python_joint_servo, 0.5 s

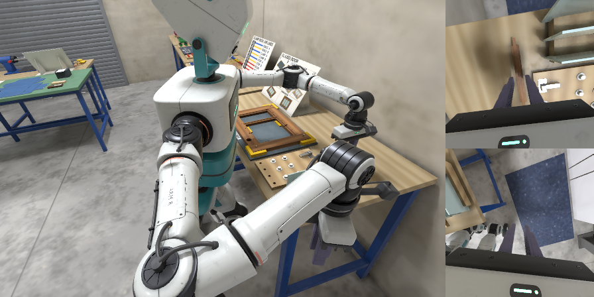R joints 84 77 -70 117 -84 103 41, 371 -365 134, 0 0 -100, 0 -100 0, 24. L joints 86 18 -89 68 -94 88 -14, 557 101 30, 0 0 -100, -90 -44 0, 32. Torso joints 335. Base. Camera 243 -660 629, -18 79 -58, 98 17 -7
right.servo_j([1.469, 1.351, -1.221, 2.050, -1.470, 1.801, 0.710])
right.gripper.move(0.024)
left.servo_j([1.494, 0.316, -1.558, 1.193, -1.636, 1.536, -0.238])
left.gripper.move(0.032)
torso.move(0.335)
base.move(0.000, 0.000, 0.000)

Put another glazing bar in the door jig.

left.servo_j([1.447, 0.308, -1.578, 1.176, -1.665, 1.486, -0.244])
